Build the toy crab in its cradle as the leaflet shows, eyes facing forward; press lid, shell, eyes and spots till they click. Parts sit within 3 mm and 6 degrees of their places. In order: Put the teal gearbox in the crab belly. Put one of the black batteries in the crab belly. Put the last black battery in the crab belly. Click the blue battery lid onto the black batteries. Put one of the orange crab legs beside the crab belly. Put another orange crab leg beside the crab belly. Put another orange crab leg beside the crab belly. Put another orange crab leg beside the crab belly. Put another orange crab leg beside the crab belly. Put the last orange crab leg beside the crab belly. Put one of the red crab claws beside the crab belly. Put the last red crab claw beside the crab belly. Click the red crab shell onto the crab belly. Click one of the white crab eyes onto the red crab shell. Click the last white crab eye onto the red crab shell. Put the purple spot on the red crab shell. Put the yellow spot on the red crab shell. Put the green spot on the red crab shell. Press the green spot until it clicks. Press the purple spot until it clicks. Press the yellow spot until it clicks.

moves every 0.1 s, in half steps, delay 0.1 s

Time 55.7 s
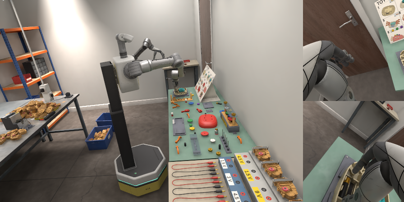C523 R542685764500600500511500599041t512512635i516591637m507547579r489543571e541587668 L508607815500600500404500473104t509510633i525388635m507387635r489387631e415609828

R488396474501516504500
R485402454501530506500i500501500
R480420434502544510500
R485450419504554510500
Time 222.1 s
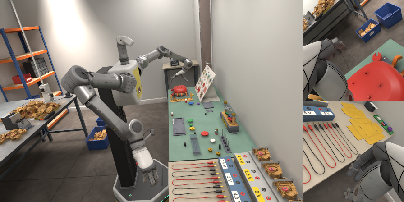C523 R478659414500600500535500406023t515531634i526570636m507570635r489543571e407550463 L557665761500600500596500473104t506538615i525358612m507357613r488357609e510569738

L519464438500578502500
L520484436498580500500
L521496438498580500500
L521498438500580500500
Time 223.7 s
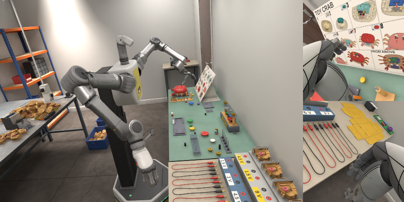C523 R478659413500600500535500406023t515531634i526570636m507570635r489543571e407550463 L574658711500600501419500441104t506538615i525358612m507357613r489357609e500553739

L517500451498566498500e489510510
L513498466498550498500
L507498481498530498500
L503498493496512499500
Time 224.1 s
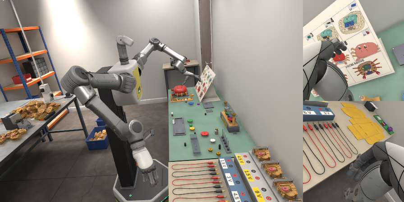C523 R478659413500600500535500406023t515531634i526570636m507570635r489543571e407549463 L577658701500600502401500485104t506538615i525358612m507357613r489357609e499554741

L500500498
L498500502498500500500
hold
hold
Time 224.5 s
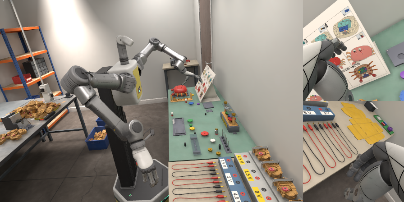C523 R478659413500600500535500406023t515531634i526570636m507570635r489543571e407549463 L578658700500600500400500491104t506538615i525358612m507357613r489357609e499555741

hold
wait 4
B500502501
B500509505
B499520511
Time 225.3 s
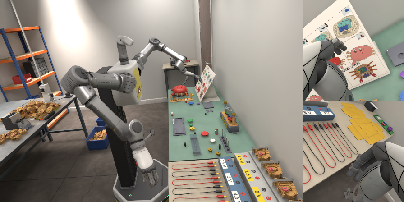C523 R478659414500600500535500406023t515531634i526570636m507570635r489543571e408549464 L578658700500600500400500490104t506538615i525358612m507357613r489357609e498555742

B499532517
L498504512 B499542523
B498551528
B497558532
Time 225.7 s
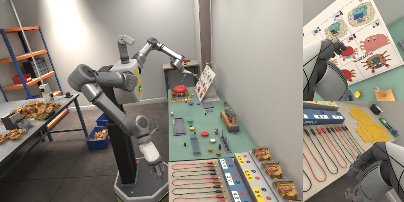C523 R489659430500600500540500408023t515531634i526570636m507570635r489543571e417549479 L573658722500600500401500485104t506538615i525358612m507357613r489357609e490555762

B497564535
B497568538
B496571540
B496571540
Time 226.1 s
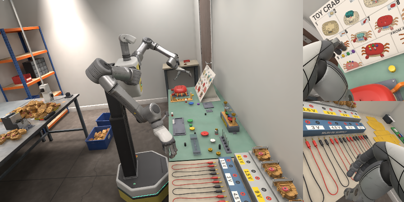C523 R507659464500600500549500413023t515531634i526570636m507570635r489543571e431549505 L560658763500600500403500475104t506538615i525358612m507357613r489357609e473555795

B496570539
B497567537
B497563535
B498556532
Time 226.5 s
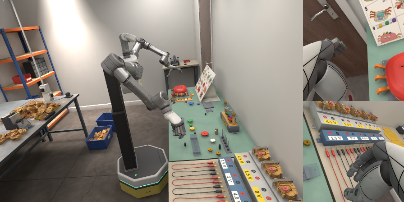C523 R520659498500600500558500418023t515531634i526570636m507570635r489543571e439549527 L544658800500600500406500466104t506538615i525358612m507357613r489357609e457555819

B498548527
B499539522
B499529516
B499518510
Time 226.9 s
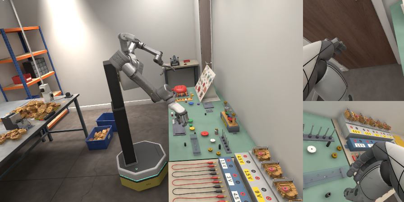C523 R528658526500600500564500423023t515531634i526570636m507570635r489543571e446550549 L529658830500600500409500458104t506538615i525358612m507357613r489357609e440555841

hold
hold
hold
hold
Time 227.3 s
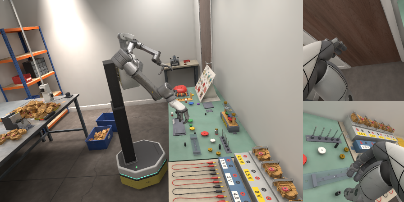C523 R530659532500600500565500424023t515531634i526570636m507570635r489543571e447550553 L525658835500600500410500457104t506538615i525358612m507357613r489357609e436555846

hold
hold
hold
hold
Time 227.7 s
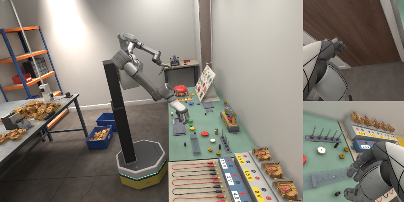C523 R530659532500600500565500424023t515531634i526570636m507570635r489543571e447549553 L525658835500600500410500457104t506538615i525358612m507357613r489357609e436555846

hold
R498488500t500498500i500502500m500502500
R498476500t499494500i500505500m500505500
R498468502t499491500i500508500m500509501
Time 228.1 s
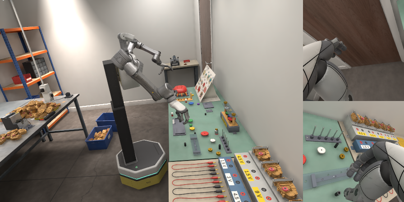C523 R530658531500600500565500424025t515530634i526571636m507571635r489543571e446548554 L525658835500600500410500457104t506538615i525358612m507357613r489357609e436555846

R501468506t498490500i500510500m500510501
R513478518500498500500t499492500i500508500m500508500
R532490537500496500500
R560498572500494500500
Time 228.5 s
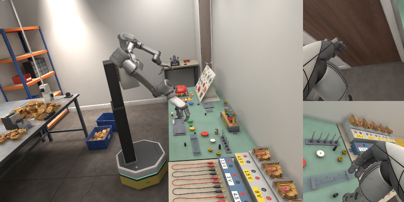C523 R532653534500600500566500425046t513520634i526582636m507582636r489543571e447547555 L525658835500600500410500457104t506538615i525358612m507357613r489357609e436555846

R582500598500492498500
R593500617498490498500
R594498623498488498500
R591498627500488498500
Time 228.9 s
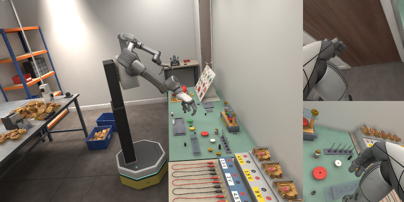C523 R547653551500600499569499428048t513518634i526583636m507583635r489543571e458550553 L525658835500600500410500457104t506538615i525358612m507357613r489357609e437555846

R585498630500488498500
R577498632500488498500
R570498633500488498500
R561498632500488498500
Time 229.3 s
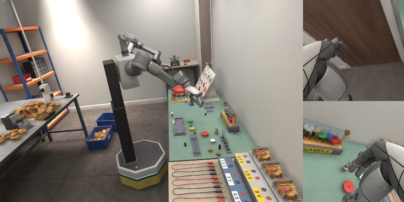C523 R567653581501600499576498435048t513518634i526583636m507583635r489543571e485559553 L525658835500600500410500457104t506538615i525358612m507357613r489357609e436555846

R551498632500488500500e611532535
R539498634500488498500e608526544
R529496635500488498500
R517498635500488498500
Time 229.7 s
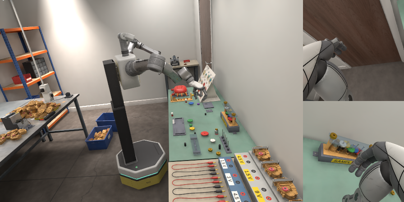C523 R577653608502600498581497442048t513518634i526583636m507583635r489543571e507565562 L525658835500600500410500457104t506538615i525358612m507357613r489357609e436554846

R507498637500488498500
R496498638500488498500e594524570
R487500638500488498500e591522579
R477500639500488500500e589522589
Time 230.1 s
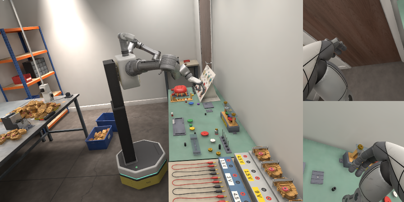C523 R578653637504600498586496449048t513518634i526583636m507583635r489543571e526571576 L525658835500600500410500457104t506538615i525358612m507357613r489357609e436555846

R469504638500488500500e586524598
R461514640500488498500e584532606
R457530636500490498500e578546619
R452554631500490500500e568560625
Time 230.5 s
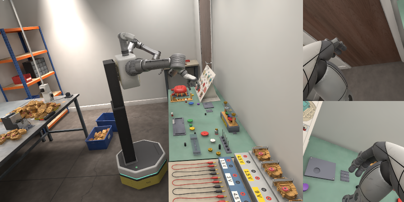C523 R573654662505600498589495455048t513518634i526583636m507583635r489543571e539575591 L525658835500600500410500457104t506538615i525358612m507357613r489357609e436554846

R453572623500490500500e554572627
R456590608500490500500e539584617
R461598589502492500500e522588602
R473592557502494498500e509576567
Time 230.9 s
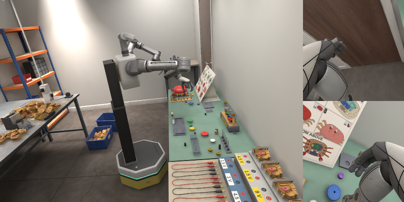C523 R563670690505600497592494462048t513518634i526583636m507583635r489543571e551593622 L525658836500600500410500457104t506538615i525358612m507357613r489357609e436554846

R486580527e500560538
R495554505
R497528496
R499508496
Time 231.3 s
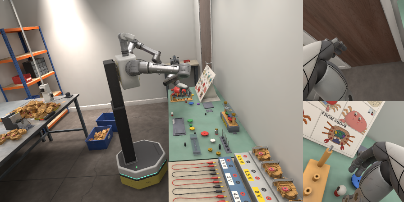C523 R560684696506600497593493464048t513518634i526583636m507583635r489543571e551602627 L525658835500600500410500457104t506538615i525358612m507357613r489357609e436554846

hold
hold
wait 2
R499498496
R499498494
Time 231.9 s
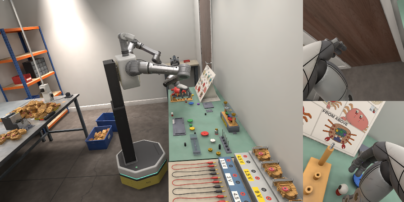C523 R560686696506600498593494464048t513518634i526583636m507583635r489543571e551603627 L525658835500600500410500457104t506538615i525358612m507357613r489357609e436555846

hold
hold
hold
R498506498500492500500t501505500i500495500m500497500
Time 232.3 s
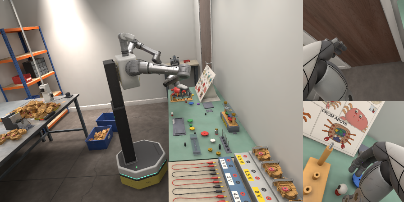C523 R560685696506600498593494464048t513518634i526583636m507583635r489543571e551602627 L525658835500600500410500457104t506538615i525358612m507357613r489357609e436555846

R498514500500482500500t501507500i500494500m500495500
R496524499500474502500i500494500m500495500
R496530499500472502500t501505500i500494500m500495500
R498534498502478500500t501504500i500494500m500495500
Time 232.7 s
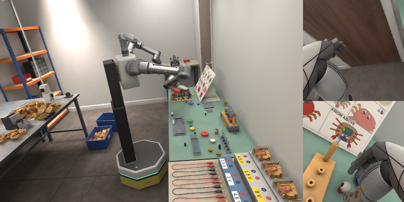C523 R560690696505600498598494479035t514525634i526576636m507577635r489543571e550603624 L525658835500600500410500457104t506538615i525358612m507357613r489357609e436554846

R498534498502486500500t501504500i500494500m500495500e496516499
R500526498t501504500i500494500m500495500e499510504
R500516498t501504500i500494500m500495500
Rt501504500i500493500m500495500
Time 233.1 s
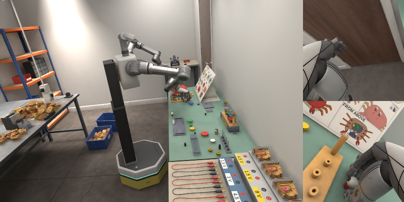C523 R560696696506600499599494485023t515530634i526568636m507571635r489543571e550606624 L525658835500600500410500457104t506538615i525358612m507357613r489357609e436555846

Rt501504500i499493500m500495500
Rt501504500i499493500m500495500
Rt501504500i500493499m500495500
Rt500500499i500498499m500495500
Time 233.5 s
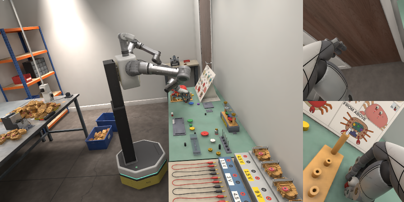C523 R560696696506600499599494485013t516534634i526561636m507565635r489543571e550606624 L525658835500600500410500457104t506538615i525358612m507357613r489357609e436555846

Rt500499500m500495500
Rt500503500i499498500m500499500
Rt501509498i499495499m500499498r500500499
Rt502515496i499493498m500497497r500500497
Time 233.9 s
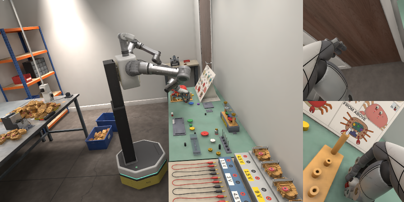C523 R560696696506600499599494485011t516534635i525559636m507562636r489543571e550606624 L525658835500600500410500457104t506538615i525358612m507357613r489357609e436555846

Rt502516495i499492497m500494497
R498498498t501514496r500500497
R498492498t501513496r500500497
R498482498t501512496m499493497r500500497
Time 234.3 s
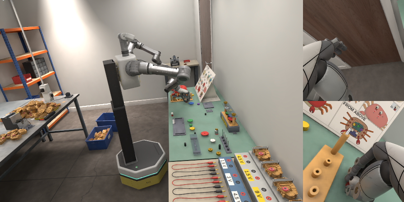C523 R560696696506600499599494485007t516537634i526558635m507563635r489543568e550606624 L525658835500600500410500457104t506538615i525358612m507357613r489357609e436555846

R500456498t501512496r500500497
R498430502500498500500t501512496r500501497e507454495
R496408515500488500500t501512496r500501497e509436494
R493400530500476500500t501512496i497493497r500501497e510424498
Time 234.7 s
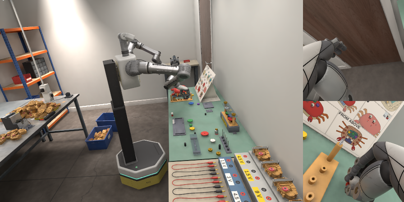C523 R560686697506600499599494486006t516538634i526557635m506563635r489544564e551601623 L525658835500600500410500457104t506538615i525358612m507357613r489357609e436555846

R486402555500456500500t501512496e510420511
R482412578500438500500t500512496r500501498e506426515 Le510498498
R478436593500426500500t500512497e503444522
R477460599500422500500t500512497r499502499e504460528
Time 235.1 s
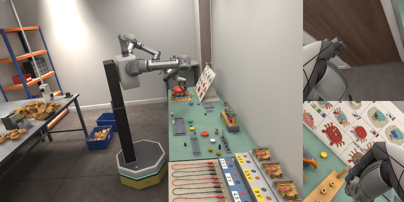C523 R557667710506600501598494520006t516538633i525557635m506562635r489545561e552586624 L525658835500600500410500457104t506538615i525358612m507357613r489357609e435555846

R475486601502420502500t500512497e503478534
R478494603502418502500t500512496e504486536
R477498601502418502500t500512496e505484542
R477498601502420502500t500512496e504478554
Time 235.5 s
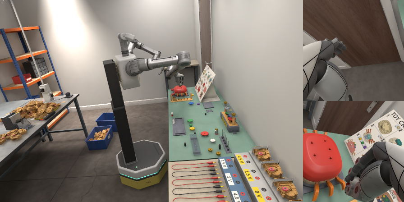C523 R552664734504600503567495574006t516538634i525557635m506562635r488547560e554578634 L525658835500600500410500457104t506538615i525358612m507357613r489357609e436554846

R477498601502420502500t500512497e502476566
R479498596502424502500t499512497e498470579
R482498580504438499500t499512496i499494498e494464578
R487498559504454499500t499512496e491472572
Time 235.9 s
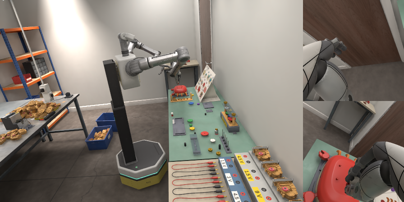C523 R548664753501600505521495598006t516538634i525557635m506562635r488547560e553570649 L525658836500600500410500457104t506538615i525358612m507357613r489357609e436554846

R493504532502472502500t499512496e495492543
R496510511t499512496e498508525
R498530498t499512496e503532508
R500544498t499512496
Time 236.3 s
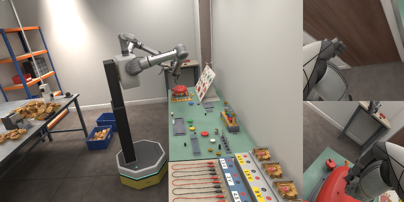C523 R547667758500600505509495599006t516538634i525557635m506562635r488547560e552571655 L525658835500600500410500457104t506538615i525358612m507357613r489357609e436554846

R500540498t499512496
R498528498t498512496
R498512498t498512496
Rt498512496
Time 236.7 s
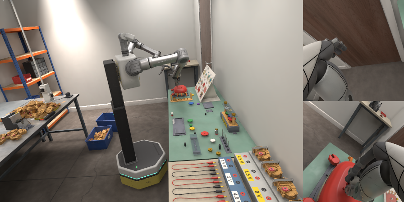C523 R547673758499600506509495599006t516538634i525557635m506562635r488547560e553578655 L525658835500600500410500457104t506538615i525358612m507357613r489357609e436554846

Rt498512496
Rt498512496
R497500496500498500500t498512496
R495504497500494500500t498512496
R495508497500492498500t498512496
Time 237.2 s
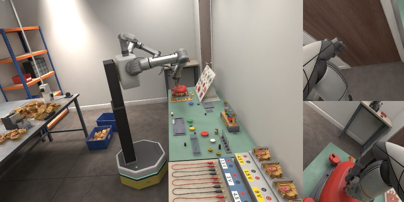C523 R547673758499600506508495600006t516538634i525557635m506562635r488547560e553578655 L525658835500600500410500457104t506538615i525358612m507357613r489357609e436554846

R495508497t498512496m500494498
R497508496t497512496
R499506496t497511496
R500506498t497511496
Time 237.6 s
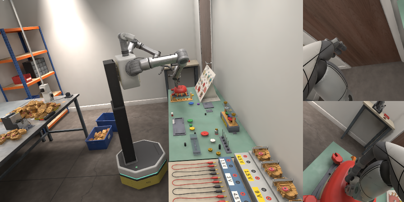C523 R546676758500600505505495600006t516538634i525557635m506562635r488547560e553579655 L525658835500600500410500457104t506538615i525358612m507357613r489357609e436554846

R498506498t497512496
R498506498t497512496
R497506496t497512496
R497506496t497512496
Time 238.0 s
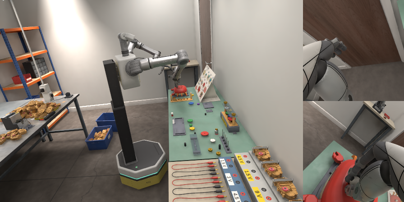C523 R546677758500600505505495600006t516538634i525557635m506562635r488547560e553581655 L525658835500600500410500457104t506538615i525358612m507357613r489357609e436554846

Rt497511496
Rt497511496
Rt496511496
Rt496511497
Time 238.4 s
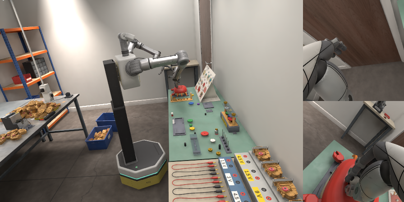C523 R546678758500600505505495600006t517538633i525557635m506562635r488547560e553581655 L525658835500600500410500457104t506538615i525358612m507357613r489357609e436554846

Rt497514496i498492497m500493497
R499500496500496500500t498524490i497487494m500488494r500500501
R499502496500494500500t499528488i497485493m500486493
R497506496t499528488m499485493
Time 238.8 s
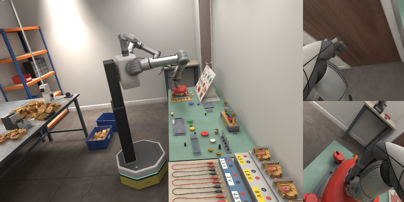C523 R547678758500600505503495600004t517539633i525556635m507562635r488547561e553581655 L525658835500600500410500457104t506538615i525358612m507357613r489357609e436554846

R497512496500498500500t499527489r500500499
R497520496t499527488i495489495m498484492
R500526498t498526488i496493497m499483491
R500530498t503527488i497492497m500485493
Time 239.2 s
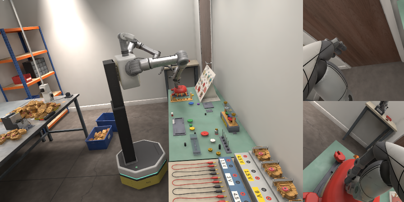C523 R546679758501600506502494600000t517541633i524551633m505562634r488547560e553582656 L525658835500600500410500457104t506538615i525358612m507357613r489357609e436554846

R502530498t503527488i498491496
Rt503527488
R502528498t503527488
Rt503526489i496492496
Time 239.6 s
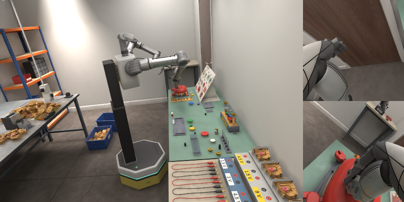C523 R546679757501600506502494600000t517542632i526550633m506564635r488547560e553583656 L525658835500600500410500457104t506538615i525358612m507357613r489357609e437554846

R502528498500500502500t503526489
Rt503526489
Rt503526488
R502526500t502524490m500484493
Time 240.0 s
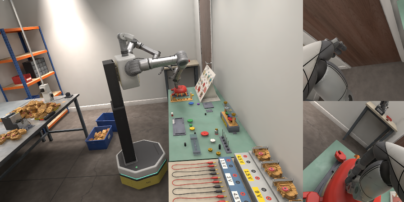C523 R546679757501600506502494600000t517542632i524552633m506564635r488547560e553583656 L525658835500600500410500457104t506538615i525358612m507357613r489357609e437554846

R502518500t502521492i499493497m500486494
R502510500t502519493i499494497
R502500498t501518494i499495498m500487495
R502494498t501514495i499497499m500489496
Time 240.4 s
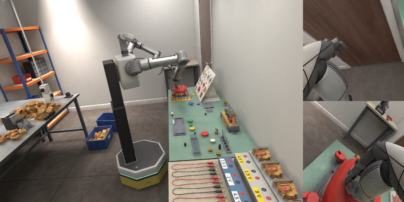C523 R546679757500600505502495600001t517541633i525552633m506564635r488547560e553582656 L525658835500600500410500457104t506538615i525358612m507357613r489357609e436554846

R500494498t501514495m500490496
Rt501514495i498495498
Rt501514495
Rt501515495
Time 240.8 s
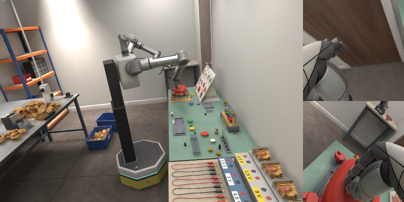C523 R546678758500600506502494600001t517540633i524552634m507564635r488547560e553582655 L525658835500600500410500457104t506538615i525358612m507357613r489357609e436554846

Rt501515494
R500496498t501515494i499497498
Rt501515494
Rt501515494
Rt501515495i499497499
Rt501515495
Rt502515495
Rt501512496i499497499m499493497
Rt500504499i500498499m500497499
R500498498t500499500i500499500m501500500
Ri500500499m501501500
Rt500499500i499501500
R500496498m500501499
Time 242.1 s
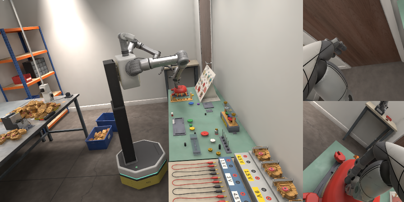C523 R546678758500600506502494600005t517538634i525553634m507565636r488547560e553582655 L525658835500600500410500457104t506538615i525358612m507357613r489357609e436554846

R500492498t500497500i500503500m500503500
R500480498t499493500i501511500m499507500r500499503
R499466496t498488500i501519501m499510500r501497506
R501454496t498487500i501524500m500510500r501497507
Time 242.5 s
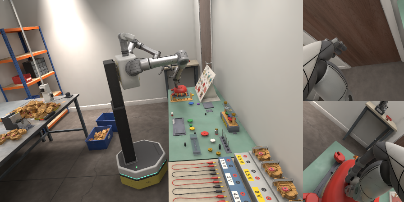C523 R546677758500600506502494600012t516535634i525558634m507569636r488546561e553580655 L525658835500600500410500457104t506538615i525358612m507357613r489357609e436554846

R502452488500502500500t498488500i499522499m500510500r500498507
R509464466500508500500t498491500i499512500m500509500r500500505
R521480438500514500500t499495500i500503501m500505500
R531492404500520500500r500500502
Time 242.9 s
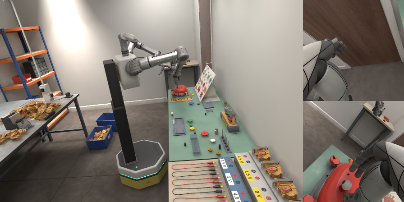C523 R548668753500600506506494600049t513519634i525585634m507583635r489543570e553572648 L525658836500600500410500457104t506538615i525358612m507357613r489357609e436554846

R540498380500526500500e498506387
R538502366500530500500
R533500365500532502500
R524500367500532502500
